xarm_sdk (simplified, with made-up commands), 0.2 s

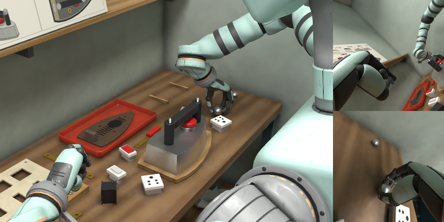R 483 -428 23, 0 0 -100, -55 -84 0, 17, tips 13 26 104, 20 54 105, 5 55 104. L 451 130 166, 33 -78 -53, -20 49 -85, 0, tips 18 -37 67, 15 -39 104, 5 -37 62. Base. Camera -43 596 650, 49 -72 -49, -82 -58 3
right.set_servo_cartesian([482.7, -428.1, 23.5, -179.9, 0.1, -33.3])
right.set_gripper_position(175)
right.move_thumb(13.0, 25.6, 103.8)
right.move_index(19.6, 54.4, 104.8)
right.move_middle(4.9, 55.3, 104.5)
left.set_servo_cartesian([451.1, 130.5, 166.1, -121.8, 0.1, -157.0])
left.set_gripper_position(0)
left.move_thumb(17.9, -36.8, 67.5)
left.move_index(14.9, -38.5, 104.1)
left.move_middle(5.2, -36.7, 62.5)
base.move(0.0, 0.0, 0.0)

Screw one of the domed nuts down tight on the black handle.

right.set_servo_cartesian([481.8, -424.3, 66.2, -179.9, 0.1, -29.5])
right.set_gripper_position(17)
right.move_thumb(13.1, 34.8, 101.3)
right.move_index(18.9, 50.3, 103.8)
right.move_middle(4.8, 51.2, 102.9)
left.set_servo_cartesian([450.6, 130.7, 166.2, -121.8, 0.1, -157.0])
left.move_thumb(17.8, -37.0, 67.4)
left.move_index(14.9, -39.3, 104.6)
left.move_middle(5.4, -36.2, 62.3)
